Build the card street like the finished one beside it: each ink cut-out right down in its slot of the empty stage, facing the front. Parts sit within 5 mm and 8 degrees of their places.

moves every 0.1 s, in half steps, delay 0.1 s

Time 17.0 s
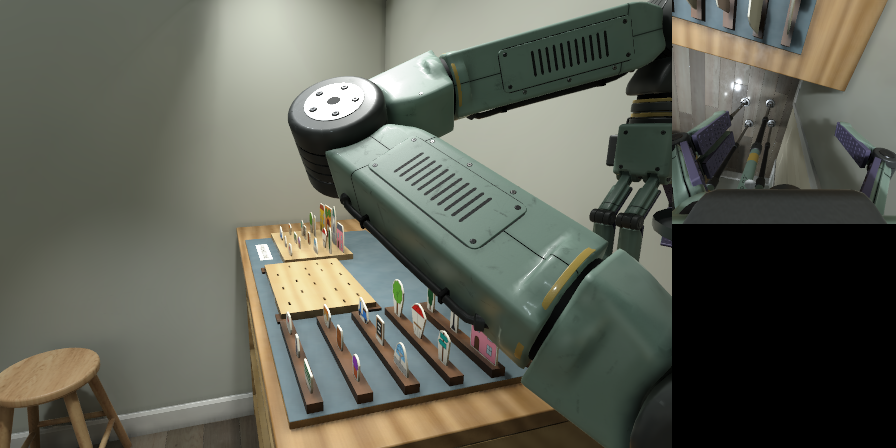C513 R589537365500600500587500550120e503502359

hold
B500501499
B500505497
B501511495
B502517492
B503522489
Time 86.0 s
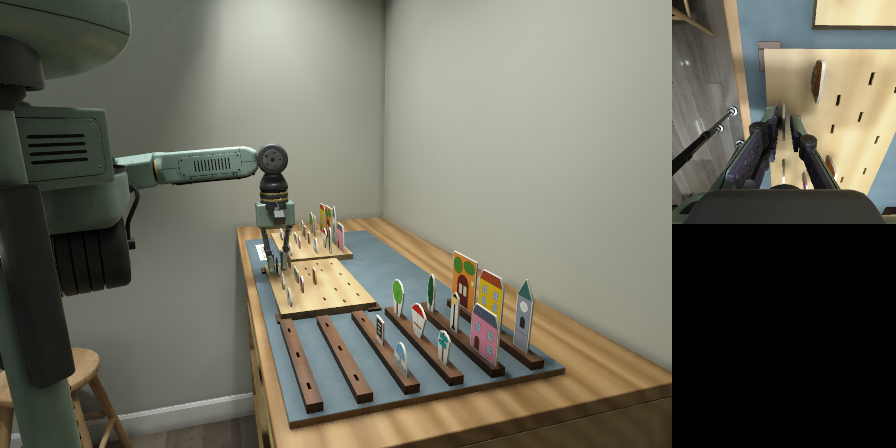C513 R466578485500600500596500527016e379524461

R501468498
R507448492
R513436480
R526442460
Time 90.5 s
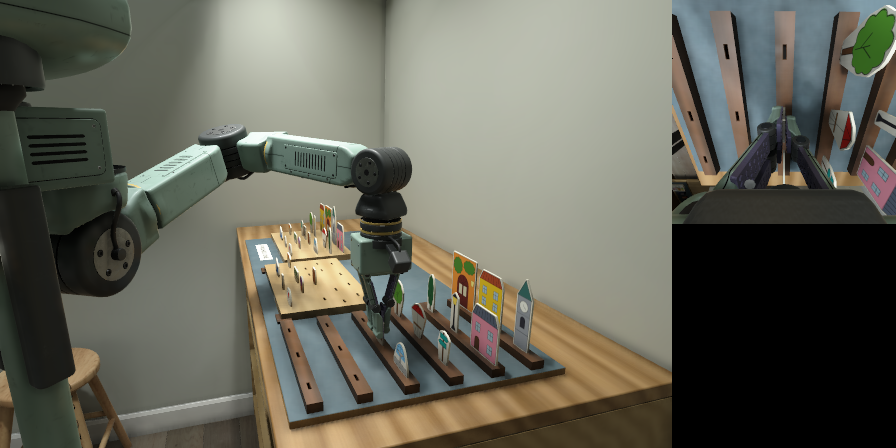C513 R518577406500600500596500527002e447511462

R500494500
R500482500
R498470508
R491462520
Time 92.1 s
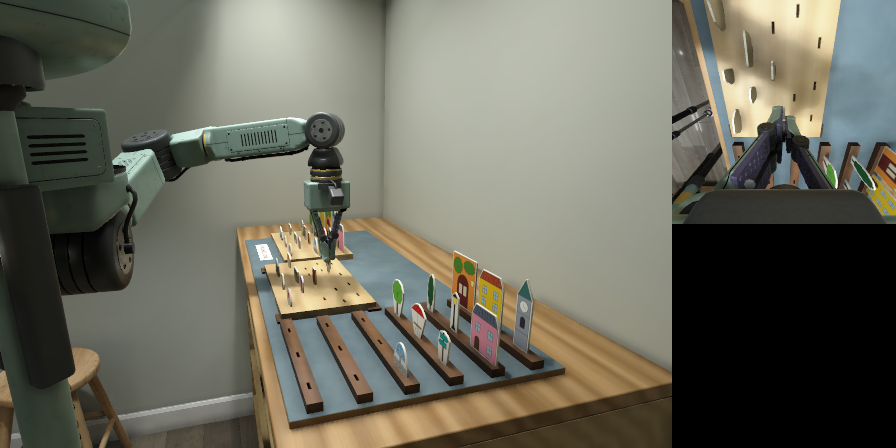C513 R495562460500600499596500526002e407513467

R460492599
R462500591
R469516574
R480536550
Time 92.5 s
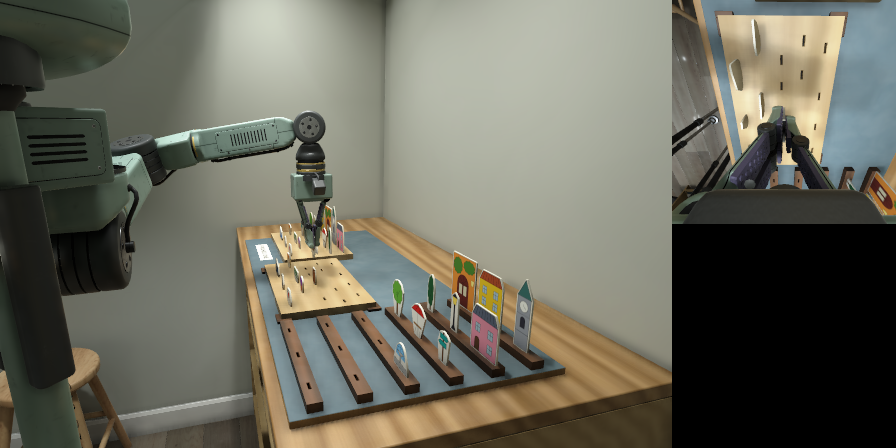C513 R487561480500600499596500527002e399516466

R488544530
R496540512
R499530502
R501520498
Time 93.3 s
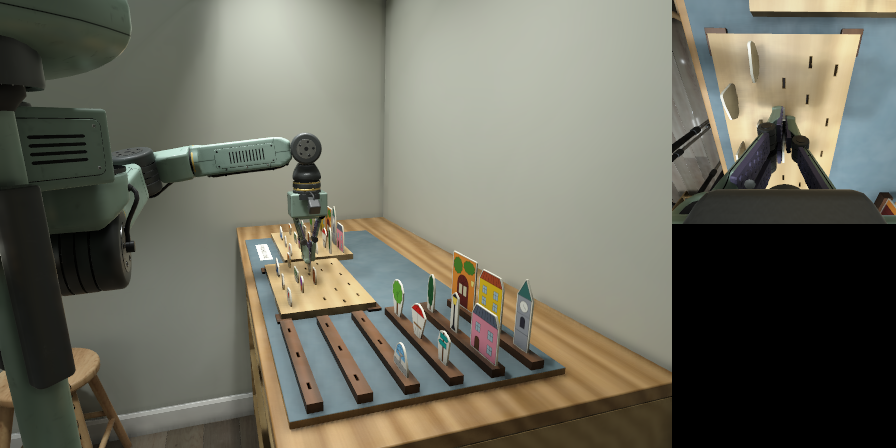C513 R485572485500600500596500527002e397521467

hold
hold
hold
R500502500
R498506499
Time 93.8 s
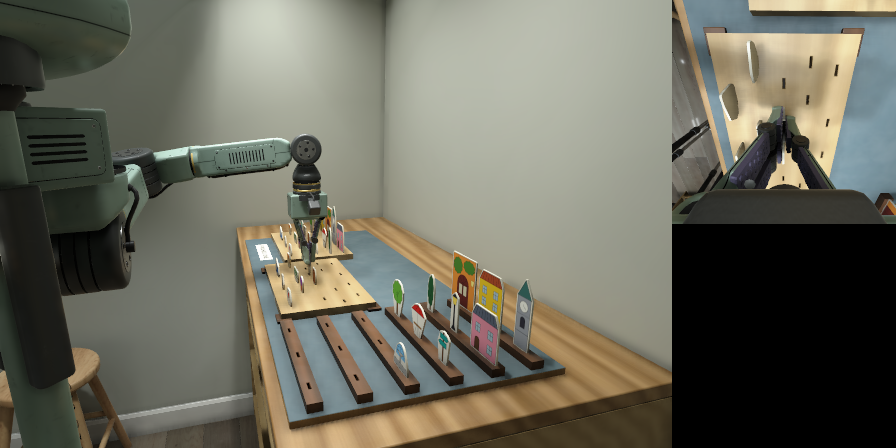C513 R485573485500600500596500527002e397522467

R498510499
R500512500
R500514500
R500516500
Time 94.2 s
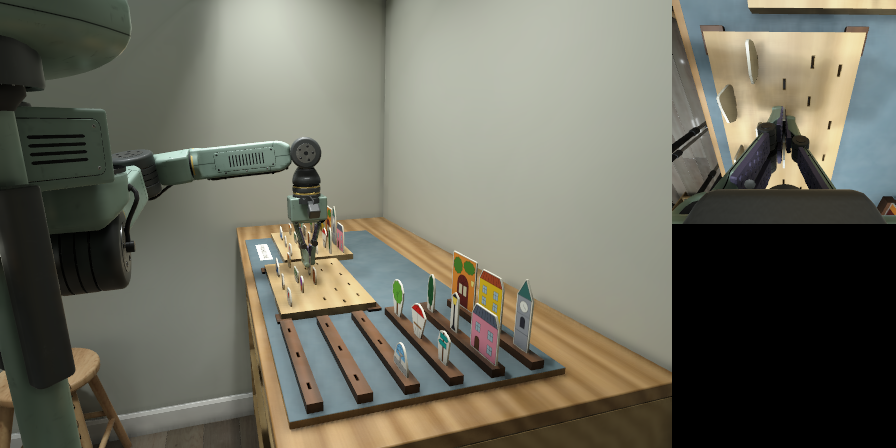C513 R484575485500600500596500527002e396523467

R500516500
R501514498
hold
hold
R501506498499500502510
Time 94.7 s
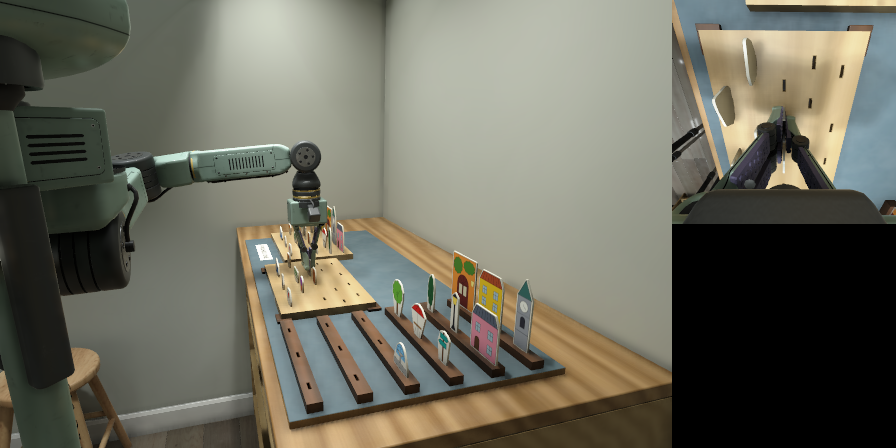C513 R484576485500600500596500527002e396524467

R501502498
hold
hold
hold
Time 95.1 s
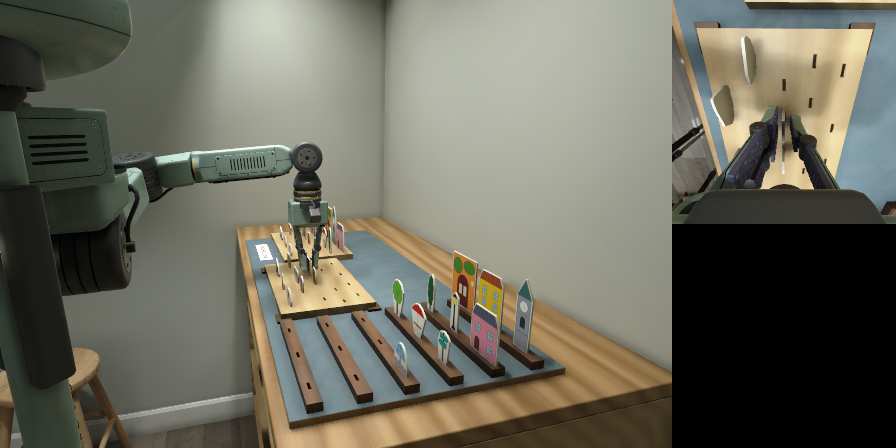C513 R485577485500600500596501527016e397524467

R500496500
R500484500
R500468500
R503448490
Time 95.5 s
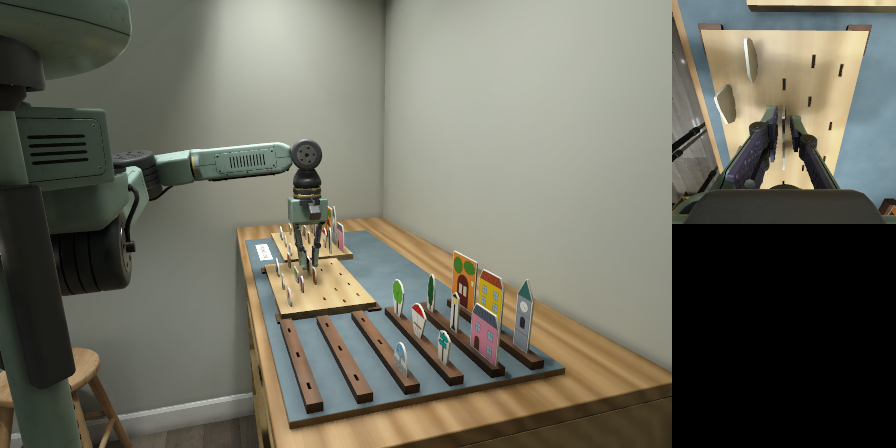C513 R485574485500600500596500527016e397523467

R509436480
R517446457
R526464435
R533484413
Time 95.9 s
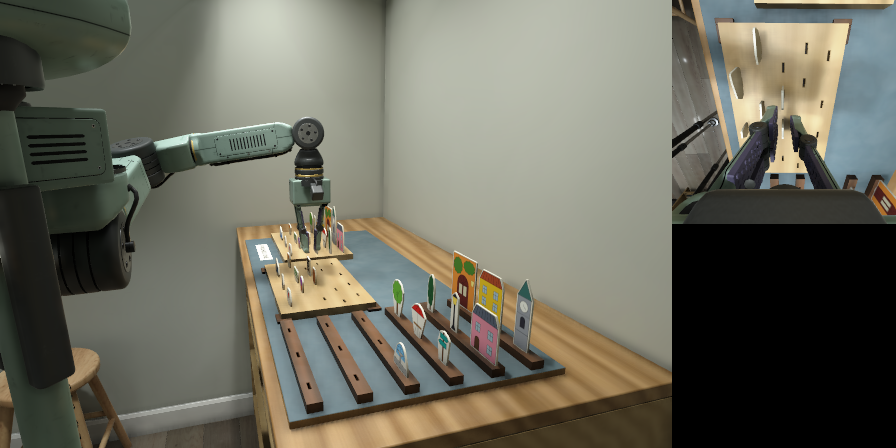C513 R487563478500600500596500527016e398517466

R538494400
R541500395
R541502395
R542504393
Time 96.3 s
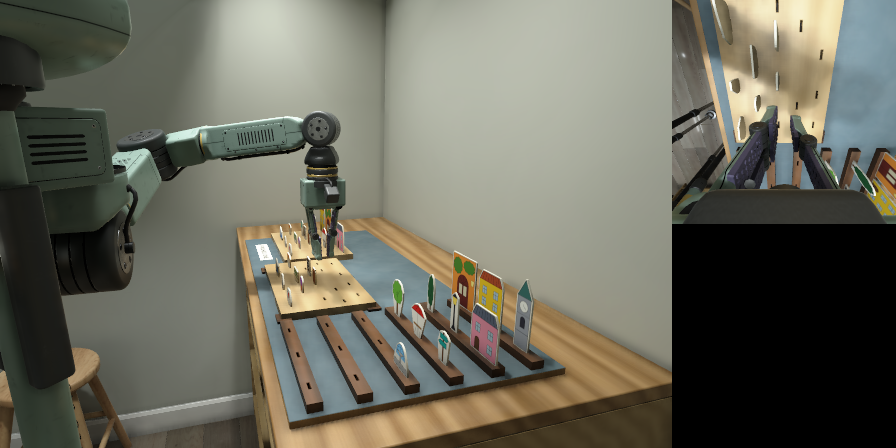C513 R495562458499600500596500527016e405513466

R542502393
R542502393
R541502395
R543502391
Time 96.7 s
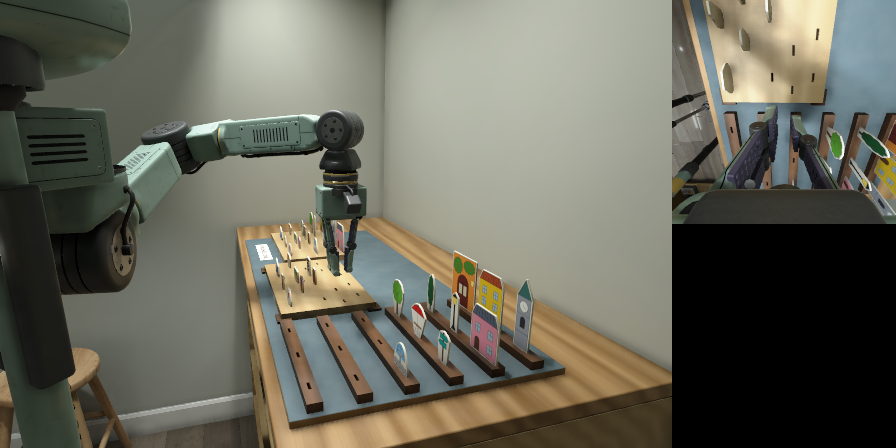C513 R504562435499600500596501527016e418510466

R540502397
R540502397
R541500395e591500479
R541500395e598520478
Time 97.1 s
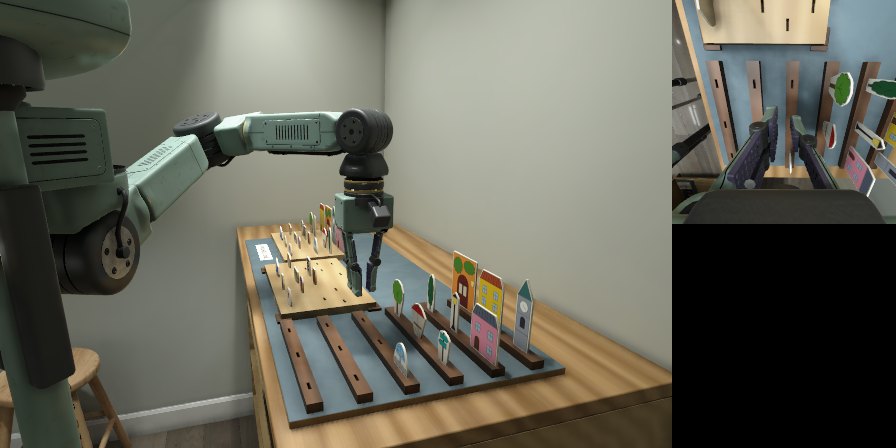C513 R513563413499600500596501527016e436505463

R540502397e596514470
R536506404
R531510421
R522516446
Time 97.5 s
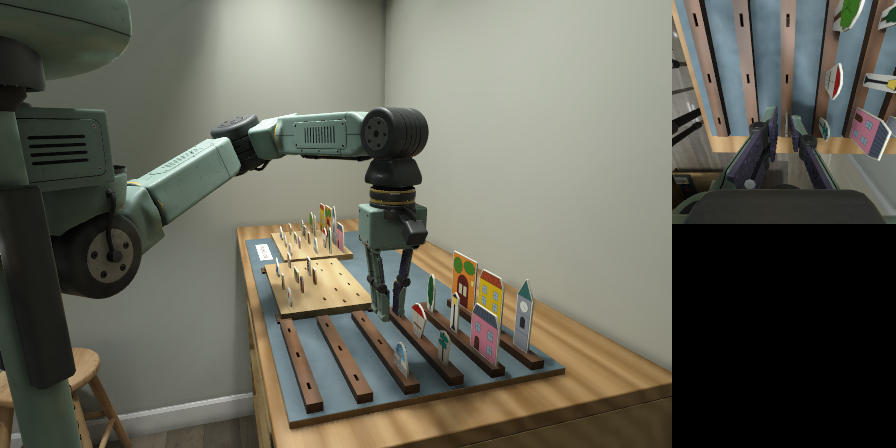C513 R521564392499600500596501527016e456507456

R514522466
R506520485
R501516494
R501512498
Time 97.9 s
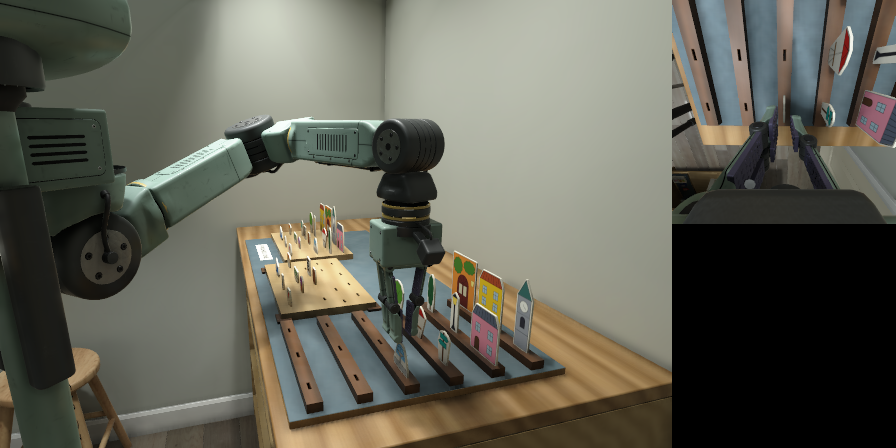C513 R524567386499600500596501527016e463507452

R500508500
hold
hold
hold
R500508500
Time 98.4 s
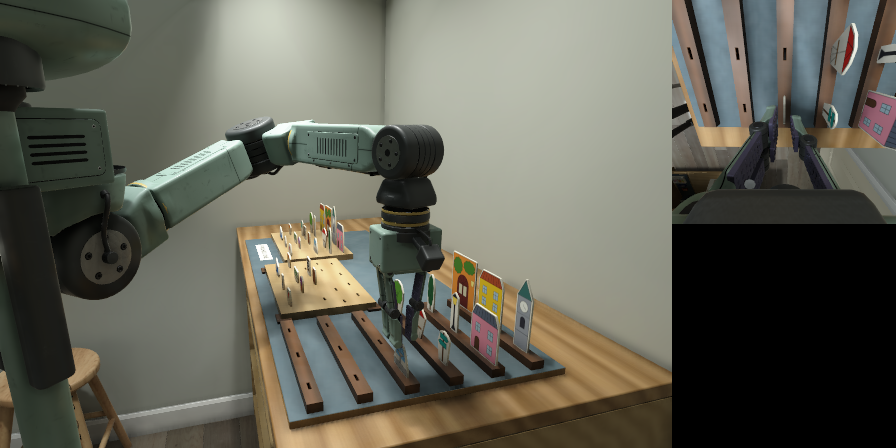C513 R524569386499600500596501527016e463508453

R500518500
R502532501
R502538501
R500534500
